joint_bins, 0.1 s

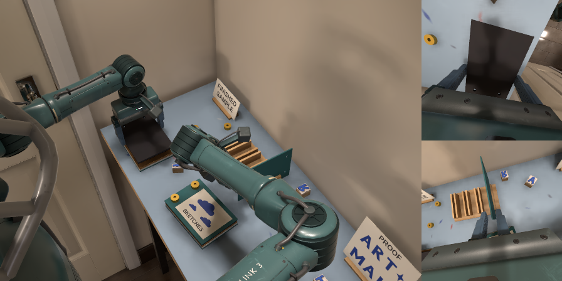R joints 81 22 -98 92 -131 88 106, 556 -118 116, 47 -29 -83, -53 -85 -1, 19. L joints 66 16 -61 44 58 -88 -99, 612 197 46, -1 0 -100, -86 52 0, 102. Torso joints 459. Base. Camera -27 -390 978, 56 33 -76, 47 -88 -4

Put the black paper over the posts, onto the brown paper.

125 128 127 122 126 123 126 37 128 128 128 127 128 129 127 223 128 128 128 128
